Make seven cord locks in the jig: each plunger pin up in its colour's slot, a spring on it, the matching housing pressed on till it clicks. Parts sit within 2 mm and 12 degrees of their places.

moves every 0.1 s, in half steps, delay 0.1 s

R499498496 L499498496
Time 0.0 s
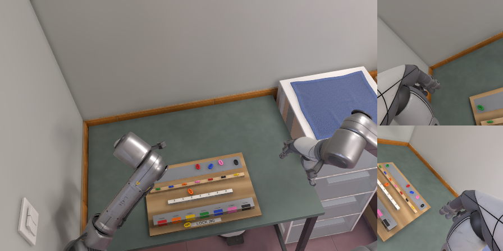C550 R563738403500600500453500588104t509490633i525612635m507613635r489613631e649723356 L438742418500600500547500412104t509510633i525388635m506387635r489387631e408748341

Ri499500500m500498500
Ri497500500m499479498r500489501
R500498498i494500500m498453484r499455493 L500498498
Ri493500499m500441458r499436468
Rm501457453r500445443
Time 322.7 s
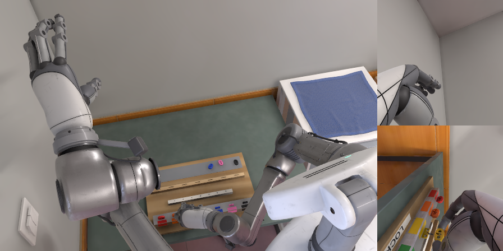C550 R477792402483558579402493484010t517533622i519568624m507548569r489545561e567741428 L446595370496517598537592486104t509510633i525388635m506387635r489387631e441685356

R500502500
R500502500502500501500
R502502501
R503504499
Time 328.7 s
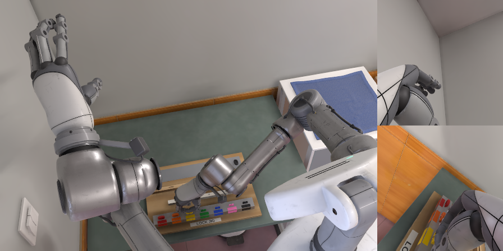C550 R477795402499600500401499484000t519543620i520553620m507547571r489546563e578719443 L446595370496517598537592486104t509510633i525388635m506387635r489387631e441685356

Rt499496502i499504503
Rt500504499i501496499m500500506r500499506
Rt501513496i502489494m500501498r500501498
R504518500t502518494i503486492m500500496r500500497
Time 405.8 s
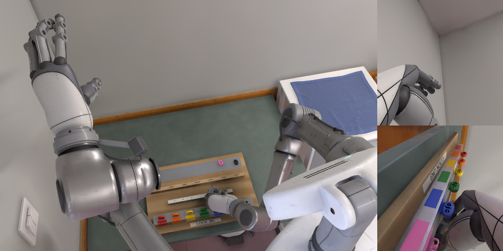C550 R503799422501550586400500501000t519544622i520556623m507548569r489546561e570727439 L446595370496517598537592486104t509510633i525388635m506387635r489387631e441685356

Rt500499500i500502500
Rt500498500i500503500
Rt500497500i500504500
Ri500504501
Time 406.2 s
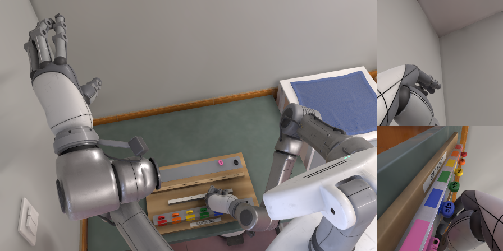C550 R503799422501550586400500501000t518543622i520557623m507548569r489545561e570727439 L446595370496517598537592486104t509510633i525388635m506387635r489387631e441685356

Rt500499500i500503501
hold
Rt501503500i499499501m500500511r500498511
Rt501505500i499497501
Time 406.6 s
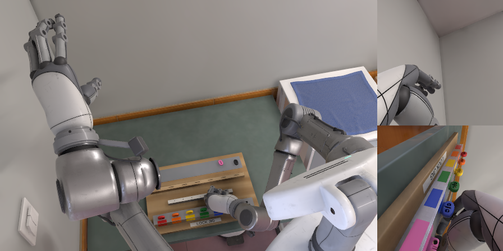C550 R503799422501550586400500501000t518541622i521560623m507547569r489545561e570727439 L446595370496517598537592486104t509510633i525388635m506387635r489387631e441685356

Ri499496500m500500509
Rt500501499i500498499
Rt500504498i501495497m500500499r500500499
Rt500505498i501495498m500500497r500500497
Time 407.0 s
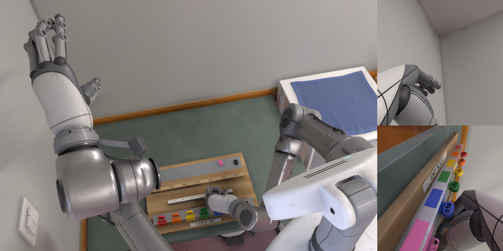C550 R503799422501550586400500501000t519545622i520557623m507547580r489543571e570727439 L446595370496517598537592486104t509510633i525388635m506387635r489387631e441685356

Rt501506498i501494497
Rt501507498m500500497r500500497
Rt501508497i501493497m500500497r500500497
Rt501509496m500500497r500500497
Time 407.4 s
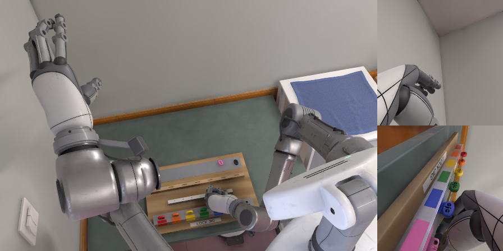C550 R503799422501550586400500501000t519545622i520556623m507547576r489543568e570727439 L446595370496517598537592486104t509510633i525388635m506387635r489387631e441685356

Rt501509496i502492496m500500497r500500497
Rt501510495i502491495m500500497r500501497
Rt501511495m500500497
Rt501512495i501490494m500500497r500501498
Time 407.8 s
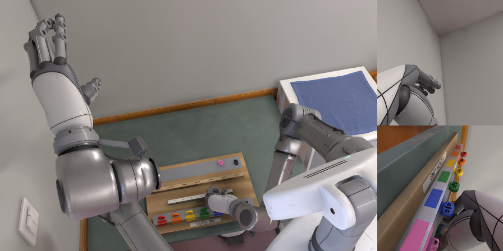C550 R503799422501550586400500501000t519545622i521556623m507547572r489544564e570727439 L446595370496517598537592486104t509510633i525388635m506387635r489387631e441685356

Rt501512495i501489494m500501498r500501498
Rt502513494i502489493m500501498
Rt502514493i503488493r500501499
Rt502515493i503487492
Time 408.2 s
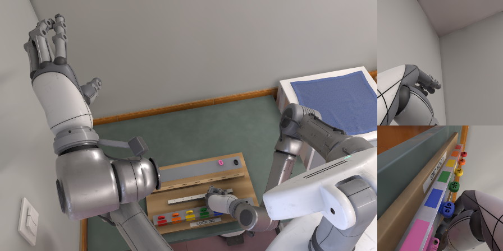C550 R503799422501550586400500501000t519545623i520556623m507548569r489545562e570727439 L446595370496517598537592486104t509510633i525388635m506387635r489387631e441685356

Rt502515493
Rt502516492i503486491m500500499r500501499
Rt502517492i503485491
R501496498t502518491i503485490
R501494498t502518491i503484490
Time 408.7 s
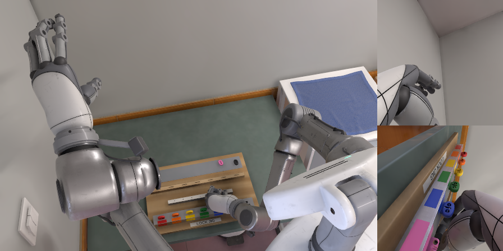C550 R503799422501550586400500501000t519546623i520556623m507548568r489547561e570727439 L446595370496517598537592486104t509510633i525388635m506387635r489387631e441685356

R500494500t502518490
R500492500t502518490i503483489
R500490500t502519490
R500490500t502519490
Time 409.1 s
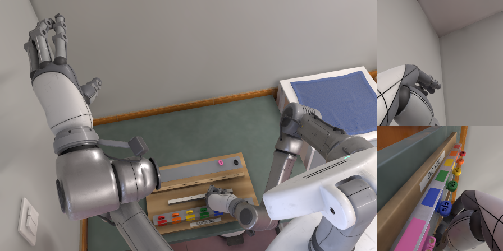C550 R503798423501550586400500501000t519546623i520556623m507548568r489547561e571726439 L446595370496517598537592486104t509510633i525388635m506387635r489387631e441685356

R501490498502500501500t502519490
R501486498t502519490
R502478496t502519490
R505474493502498501500t502519490e499484508
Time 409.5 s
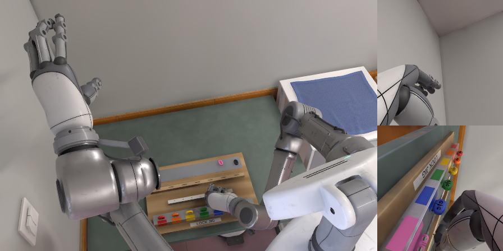C550 R503795423501550587400500501000t519546623i520556623m507548568r489547561e571725440 L446595370496517598537592486104t509510633i525388635m506387635r489387631e441685356

R513476484502494501500t502519490e500486506
R525484469506490500500t502519490e513506499
R539492453509486499500t502519490e538534487
R544498445511482500500t502519490e556550480
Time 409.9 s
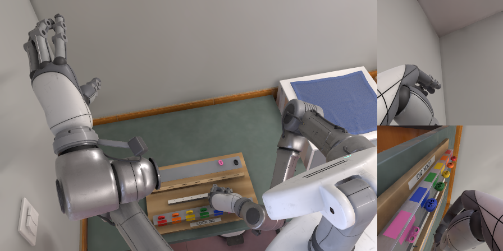C550 R507792417495547588400500494000t519546623i520556623m507548568r489547561e575726439 L446595370496517598537592486104t509510633i525388635m506387635r489387631e441685356

R543500446513482501500t502519490e564552476
R537500457510486502500t502519490e557542478
R524500473506492500500t502519490e538526485
R510500487504496502500t502519490e520514493
